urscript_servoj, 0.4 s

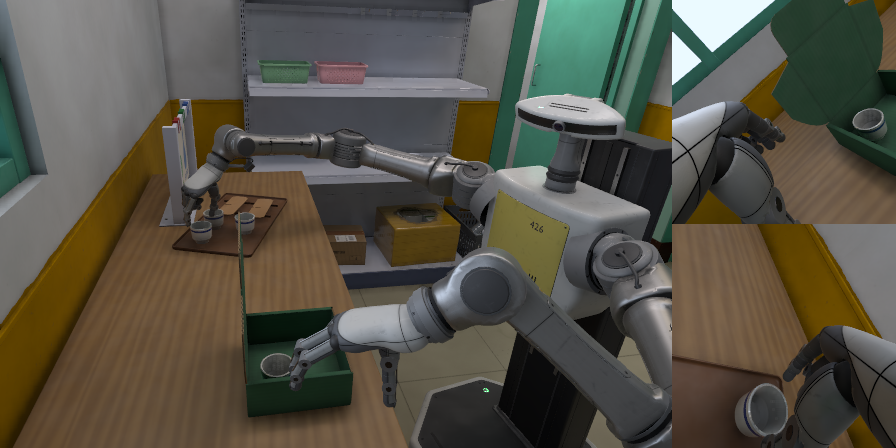R joints 74 71 -60 68 95 -60 -22, 781 -516 80, 8 -15 -98, 86 51 0, 42, tips 12 11 134, 17 91 135, 7 47 80, -11 43 71. L joints 55 66 -23 115 73 -76 25, 672 282 178, 18 -10 -98, -86 46 -21, 104, tips 9 10 133, 25 -112 135, 6 -113 135, -11 -113 131. Torso joints 507. Base. Camera 863 694 619, -34 -84 -43, -93 36 4
servoj([1.2877, 1.2417, -1.0543, 1.1820, 1.6603, -1.0449, -0.3814]) # right
rq_move(151) # right
set_thumb([0.012, 0.011, 0.134]) # right
set_index([0.017, 0.091, 0.135]) # right
set_middle([0.007, 0.047, 0.080]) # right
set_ring([-0.011, 0.043, 0.071]) # right
servoj([0.9612, 1.1590, -0.3945, 1.9990, 1.2799, -1.3216, 0.4390]) # left
rq_move(0) # left
set_thumb([0.009, 0.010, 0.133]) # left
set_index([0.025, -0.112, 0.135]) # left
set_middle([0.006, -0.113, 0.135]) # left
set_ring([-0.011, -0.113, 0.131]) # left
set_torso([0.507])
set_base([0.000, 0.000, 0.0000])

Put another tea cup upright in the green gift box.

servoj([1.2329, 1.2355, -1.0532, 1.2027, 1.6436, -0.9924, -0.3742]) # right
rq_move(150) # right
set_thumb([0.012, 0.010, 0.134]) # right
set_index([0.017, 0.092, 0.135]) # right
set_base([0.000, 0.000, -0.0001])
